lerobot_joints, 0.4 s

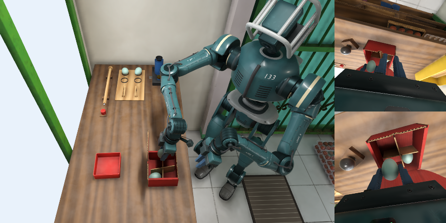R joints 82 20 -89 73 69 -89 98, 576 -123 943, 18 -17 -97, 69 72 -1, 44. L joints 48 14 -40 99 43 -99 7, 515 34 979, 30 -30 -91, 70 72 -1, 18. Torso joints 429. Base. Camera 1012 258 1878, -51 -43 -74, -69 72 5
{"right_j1.pos": 82.5, "right_j2.pos": 19.9, "right_j3.pos": -89.0, "right_j4.pos": 73.4, "right_j5.pos": 69.5, "right_j6.pos": -88.7, "right_j7.pos": 97.8, "right_grip.pos": 40, "left_j1.pos": 47.7, "left_j2.pos": 13.8, "left_j3.pos": -40.1, "left_j4.pos": 99.2, "left_j5.pos": 43.2, "left_j6.pos": -99.5, "left_j7.pos": 7.2, "left_grip.pos": 16, "t1.pos": 428.6, "forward.pos": 0.0, "left.pos": 0.0, "turn_left.pos": 0.0}

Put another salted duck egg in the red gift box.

{"right_j1.pos": 82.3, "right_j2.pos": 19.9, "right_j3.pos": -88.8, "right_j4.pos": 70.7, "right_j5.pos": 69.2, "right_j6.pos": -87.7, "right_j7.pos": 95.2, "right_grip.pos": 37, "left_j1.pos": 47.7, "left_j2.pos": 13.8, "left_j3.pos": -40.1, "left_j4.pos": 99.2, "left_j5.pos": 43.2, "left_j6.pos": -99.4, "left_j7.pos": 7.2, "left_grip.pos": 16, "t1.pos": 428.6, "forward.pos": -0.1, "left.pos": 0.1, "turn_left.pos": 0.0}
